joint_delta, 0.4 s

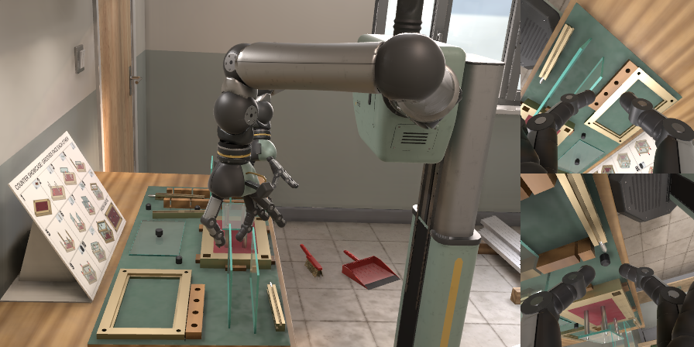R joints 56 77 -73 128 -66 2 -30, 354 -254 79, -4 39 -92, -97 21 13, 25, tips 0 -22 145, 23 100 131, 0 20 146, -23 99 133. L joints 128 65 -127 114 -82 13 -11, 457 385 219, 0 -1 -100, 82 57 0, 26, tips 0 23 145, 23 -102 129, 0 -21 146, -23 -99 132. Torso joints 792. Base. Camera 479 1323 656, -7 -95 -32, -100 6 5

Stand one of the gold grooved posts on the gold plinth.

R501505499506493482454501t500500500i500503497m500500500r500503497 Lt500500500i500500500m500499500r500496496 B500500500
